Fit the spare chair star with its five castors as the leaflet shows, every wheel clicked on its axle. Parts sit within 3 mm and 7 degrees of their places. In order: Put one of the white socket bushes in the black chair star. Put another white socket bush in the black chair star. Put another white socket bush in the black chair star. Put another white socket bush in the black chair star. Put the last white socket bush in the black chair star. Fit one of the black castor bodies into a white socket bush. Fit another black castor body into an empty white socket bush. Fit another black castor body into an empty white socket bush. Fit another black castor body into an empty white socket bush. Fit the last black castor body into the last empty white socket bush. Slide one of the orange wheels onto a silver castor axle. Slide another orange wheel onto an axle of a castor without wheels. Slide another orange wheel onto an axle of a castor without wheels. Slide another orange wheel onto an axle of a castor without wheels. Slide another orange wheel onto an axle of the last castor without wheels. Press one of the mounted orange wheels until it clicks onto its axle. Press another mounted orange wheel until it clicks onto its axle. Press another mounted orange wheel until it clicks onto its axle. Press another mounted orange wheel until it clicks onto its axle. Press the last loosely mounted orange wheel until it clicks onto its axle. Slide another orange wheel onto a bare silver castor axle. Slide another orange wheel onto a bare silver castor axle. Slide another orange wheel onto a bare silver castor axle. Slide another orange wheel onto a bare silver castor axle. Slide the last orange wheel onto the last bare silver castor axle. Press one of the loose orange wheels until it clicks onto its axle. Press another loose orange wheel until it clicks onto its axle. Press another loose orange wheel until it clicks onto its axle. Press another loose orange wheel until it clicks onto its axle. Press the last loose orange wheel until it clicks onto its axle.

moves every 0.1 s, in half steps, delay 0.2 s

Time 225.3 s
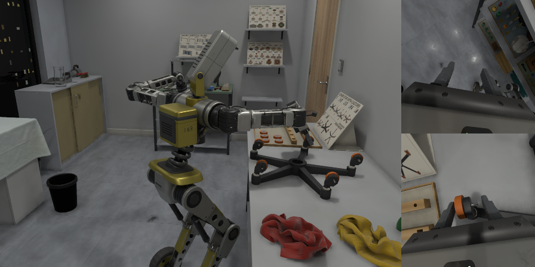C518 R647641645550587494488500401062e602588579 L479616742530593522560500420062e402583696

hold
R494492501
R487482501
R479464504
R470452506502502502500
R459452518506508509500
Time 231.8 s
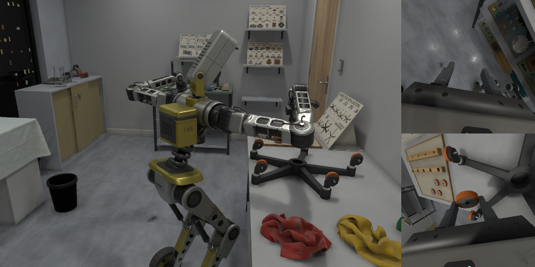C518 R611607613509585551511550414049e592590524 L479616742530593522560500420062e402583696

R524496376509466465500e376460410
R524496376510466463500e380474431
R524496376510464463500e394488451
R522498376508464463500e413502467
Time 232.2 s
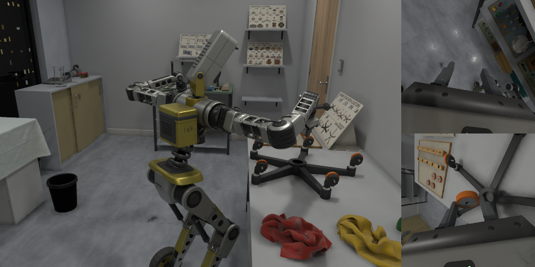C518 R617607583517577562549548427049e561581496 L479616742530593522560500420062e402583696

R522498376508464463500e433518478
R522498376508464463500e456526486
R522500378508464463500e473526492
R519508383508466465500e491526496
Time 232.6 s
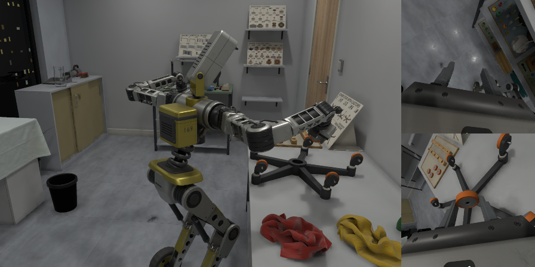C518 R622606556519567572577535447049e546584491 L479616742530593522560500420062e402583696

R517524393507468467500e504528501
R516544405506472471500 Le500498500
R513568419505476477500
R513588431505478478500e529524508
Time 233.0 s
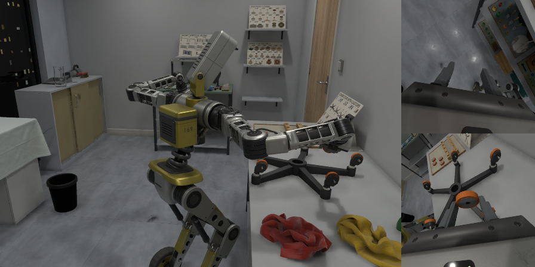C518 R626611532516558580593517468049e545589491 L479616742530593522560500420062e402583696

R511600441504482482500e532530511
R508600453501484484500
R507584467501488488500
R506562483500492490500
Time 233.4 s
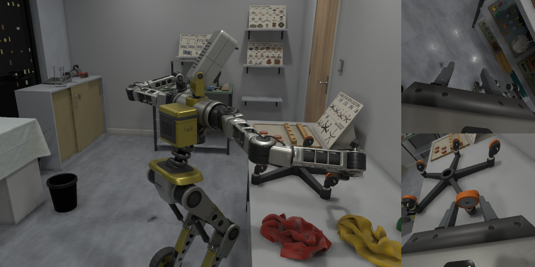C518 R628631519512552584598505482049e552594493 L479616742530593522560500420062e402583696

R505536503499496494500
R505516515
R503504517
R501500513
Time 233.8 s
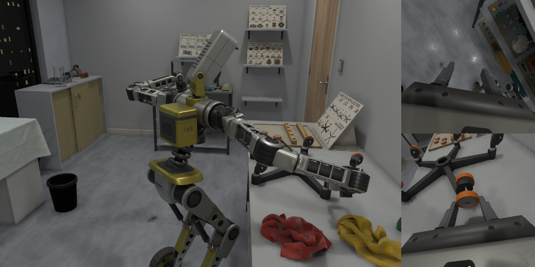C518 R629640519512552585599500486049e556595495 L479616742530593522560500420062e402583696

hold
hold
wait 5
R501500506
R501500513
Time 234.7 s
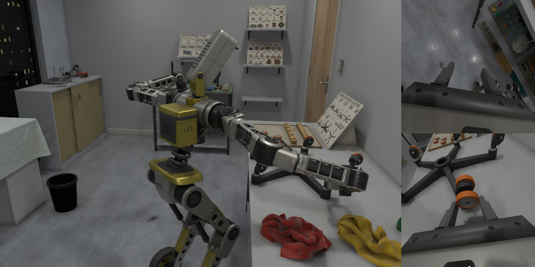C518 R629640520512552585599500486049e556595494 L479616742530593522560500420062e402583696

R501500515
R501500515
R503500517
R503500515
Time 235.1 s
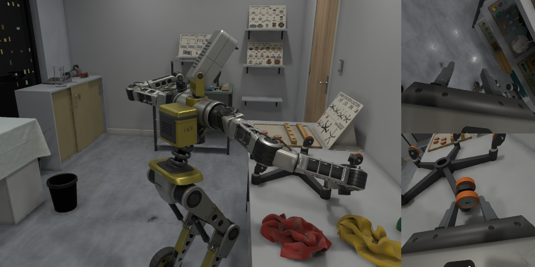C518 R629640523512552585599501486049e555595494 L479616742530593522560500420062e402583696

R502500511
hold
hold
hold
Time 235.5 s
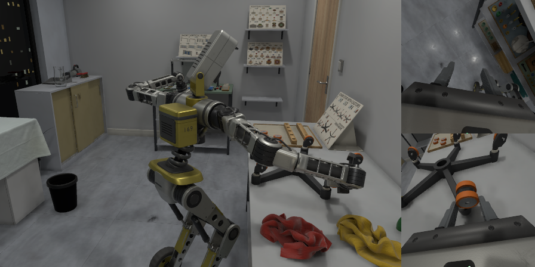C518 R630640526512552585599500486049e555595494 L479616742530593522560500420062e402583696

hold
hold
hold
R500500500500498500515
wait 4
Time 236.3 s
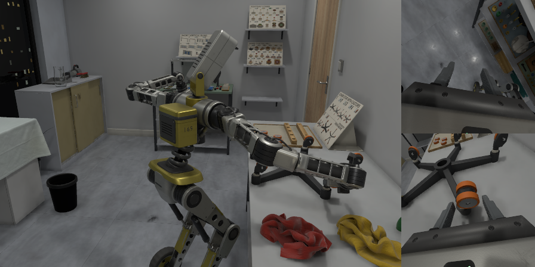C518 R630640526511552585599500487064e555595494 L479616742530593522560500420062e402583696

hold
R500496492
R498488481
R495478468500500498500
R493468466498498498500
R490456492495492493500
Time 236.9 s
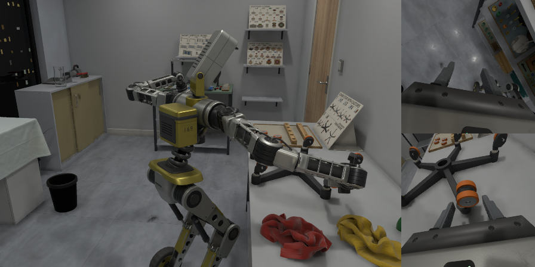C518 R630638523511552585599500487064e555595494 L479616742530593522560500420062e402583696

R490450529491484486500
R487450569489476477500e477500493
R485454599485468472500e489500496
R486466616482466470500e498500500
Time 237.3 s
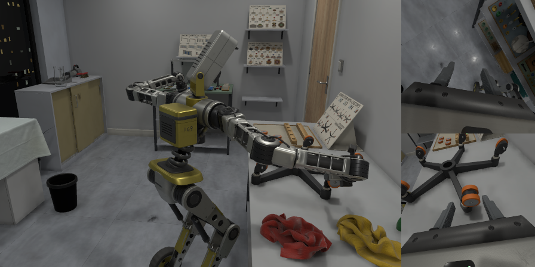C518 R628630522509554584600494493064e553593493 L479616742530593522560500420062e402583696

R484480621480464467500
R486490624483464466500
R485500626481462465504
R485504626481462465500
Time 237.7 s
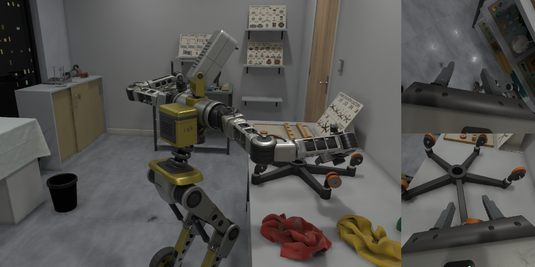C518 R624623549502565576593470523064e554593493 L479616742530593522560500420062e402583696

R485504626481462465500
R485504626481464465500
R485502626480464467500
R488502624480462467500
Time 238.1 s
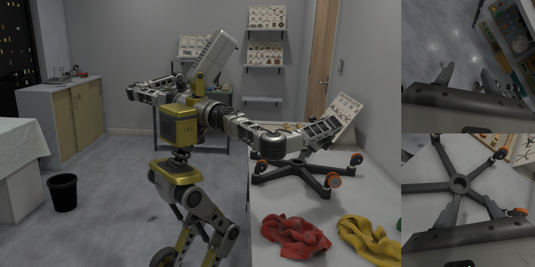C518 R622623573500574567575456549068e562590497 L479616742530593522560500420062e402583696

R488502624483462466500
R487502626483464466500
R489502627481464465500e584474596
R489502627481462465500e579466611
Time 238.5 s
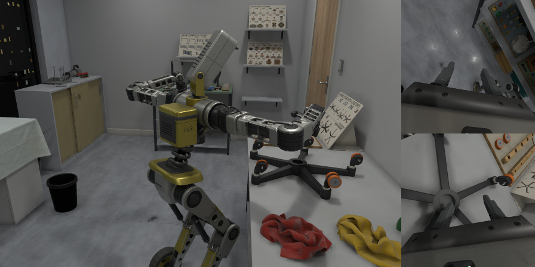C518 R619624600502583556545449573068e579586508 L479616742530593522560500420062e402583696

R492500625481462465500
R490502625481464465500
R490502625481464465500
R492502625481464465500
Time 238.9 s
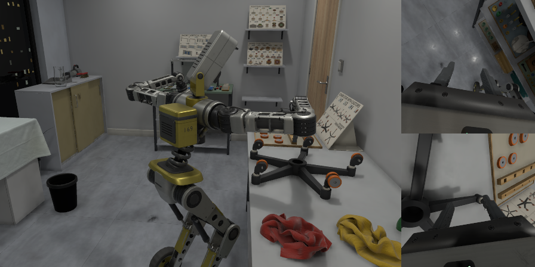C518 R616624631511589544505455589068e599579539 L479616742530593522561500420062e402583696

R492502625481464465500e511470641
R492510623480464467500
R493520619482466468500
R495540611484468470500
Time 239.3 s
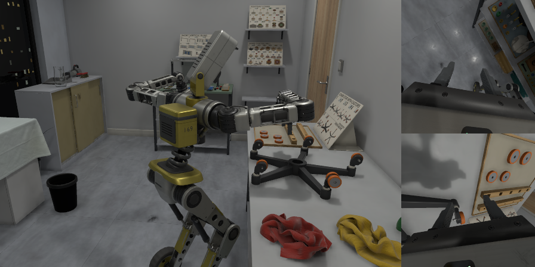C518 R614625654522591536474470592068e603574562 L479616742530593522561500420062e402583696

R497554602485470472500
R500566584487476477500
R502566566490482481500
R505552542494488489500
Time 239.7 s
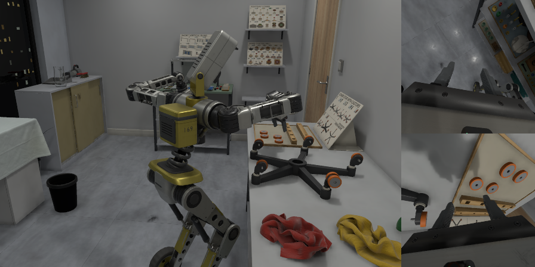C518 R612632679534589531448490585068e598575590 L479616742530593522561500420062e402583696

R508534522499494494500
R507516508
hold
R502500498500500500500
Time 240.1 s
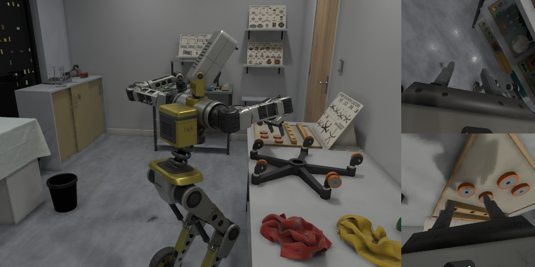C518 R613644690539587531439500579068e593582602 L479616742530593522560500420062e402583696

hold
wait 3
R502506500
R503514503
R507526506
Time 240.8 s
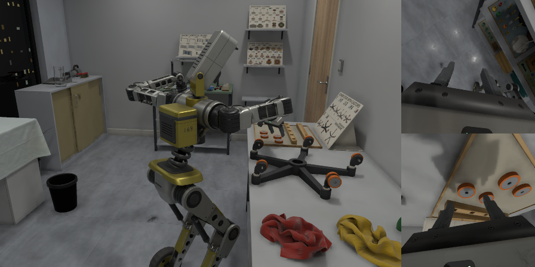C518 R613644690539587531439500579068e593582602 L479616742530593522560500420062e402583696

R510534508
R512538509
R512536509
R509526506
